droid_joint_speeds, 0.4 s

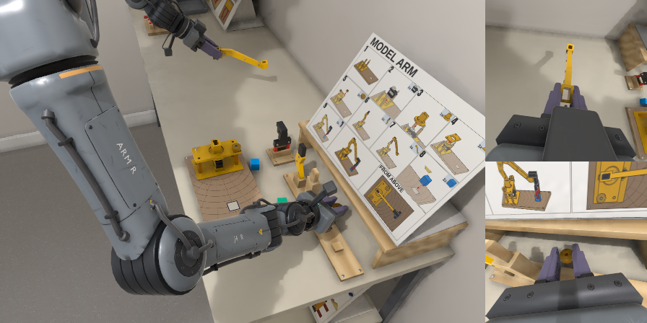R joints 11 34 -56 72 15 -4 -137, 539 -207 54, 83 30 -47, 34 -94 0, 26. L joints 56 82 -123 115 28 -25 75, 393 398 179, 74 -9 -67, -12 -99 0, 22. Torso joints 594. Base. Camera 140 -680 793, 21 67 -71, 95 -30 1

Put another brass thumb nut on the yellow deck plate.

[-0.37, 0.25, -0.01, 0.67, 0.30, -0.29, -0.14, 1.00, 0.00, 0.00, 0.00, -0.01, 0.00, 0.00, 0.00, 1.00, 0.002, 0.000, 0.000, 0.000]
